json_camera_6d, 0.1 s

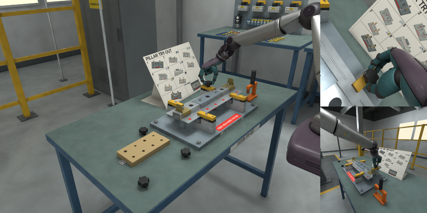R 255 -130 1322, 5 90 44, -94 -11 33, 28, tips 12 24 124, 25 66 125, 5 69 125, -10 42 56, -22 42 51. Base. Camera 591, -4 -89 -45
{"arm": {"position": [0.255, -0.130, 1.322], "rotation": [-0.348, 0.429, -0.834, -0.936, -0.110, 0.334], "gripper": 0.028, "thumb": [0.012, 0.024, 0.124], "index": [0.025, 0.066, 0.125], "middle": [0.005, 0.069, 0.125], "ring": [-0.010, 0.042, 0.056], "little": [-0.022, 0.042, 0.051]}, "base": [0.000, 0.000, 0.000]}

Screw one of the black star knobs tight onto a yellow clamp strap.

{"arm": {"position": [0.257, -0.129, 1.322], "rotation": [-0.774, 0.310, -0.552, -0.632, -0.317, 0.708], "gripper": 0.012, "thumb": [0.019, 0.055, 0.114], "index": [0.022, 0.051, 0.120], "middle": [0.005, 0.054, 0.119], "ring": [-0.010, 0.043, 0.056], "little": [-0.022, 0.042, 0.051]}, "base": [0.000, 0.000, 0.000]}
